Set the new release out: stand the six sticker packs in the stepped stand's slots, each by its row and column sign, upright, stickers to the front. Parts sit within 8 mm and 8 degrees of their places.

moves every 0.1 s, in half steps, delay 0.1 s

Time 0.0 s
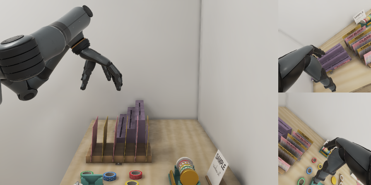C511 R467548533500600499600500509096t517487622i529606624m506607625r482607621e432516443 L450554633500600500400500491096t517513622i529394623m506393625r482393621e363569645

hold
R500494500 L500494500
R500480500e500482500 L500480500e500482500
R500464500e500464500 L500464500e500464500
R497454499e500454500 L498452501e501454502
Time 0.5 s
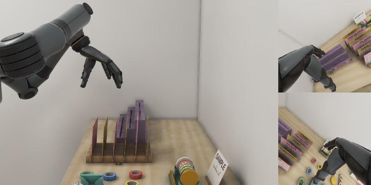C511 R467544533500600499600500509096t517487622i529606624m506607625r482607621e432514443 L450551633500600500400500491096t517513622i529394623m506393625r482393621e364567646

R497450499e500454500 L497450499e505454502
R500454500e500458500 L499454498e504458500
R502464499e500462500 L502464499e497462499
R502480499e499472498 L500480500e492472496
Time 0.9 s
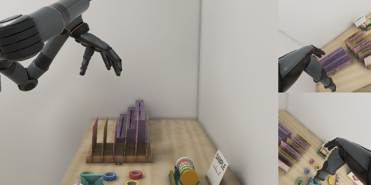C511 R466534533500600499600500509096t517487622i529606624m506607625r482607621e432504443 L450540633500600500400500491096t517513622i529394623m506393625r482393621e364558646

L500494500
hold
hold
hold
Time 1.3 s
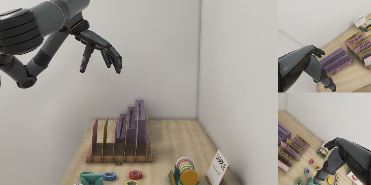C511 R467533533500600499600500509096t517487622i529606623m506607625r482607621e432501443 L450539633500600500400500491096t517513622i529394623m506393625r482393621e363554645

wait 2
Lr501508501
Lr503537497
Lr505563472
Lr504557453
